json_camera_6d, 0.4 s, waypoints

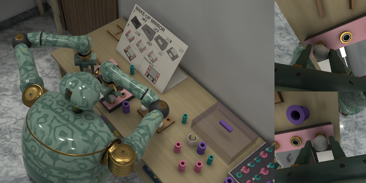R -129 31 1699, 0 61 79, -76 51 -40, 44. L -265 -106 1805, 0 62 79, 100 -3 2, 44. Base. Camera 1438, 0 -61 -79
{"right": {"position": [-0.129, 0.031, 1.699], "rotation": [0.649, 0.605, -0.461, -0.761, 0.514, -0.397], "gripper": 0.044}, "left": {"position": [-0.265, -0.106, 1.805], "rotation": [-0.040, -0.786, 0.616, 0.999, -0.031, 0.025], "gripper": 0.044}, "base": [0.000, 0.000, 0.000]}

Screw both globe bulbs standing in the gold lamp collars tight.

{"right": {"position": [-0.129, 0.031, 1.699], "rotation": [0.956, 0.233, -0.180, -0.294, 0.758, -0.582], "gripper": 0.031}, "left": {"position": [-0.265, -0.106, 1.805], "rotation": [-0.566, -0.649, 0.508, 0.824, -0.446, 0.349], "gripper": 0.031}, "base": [0.000, 0.000, 0.000]}
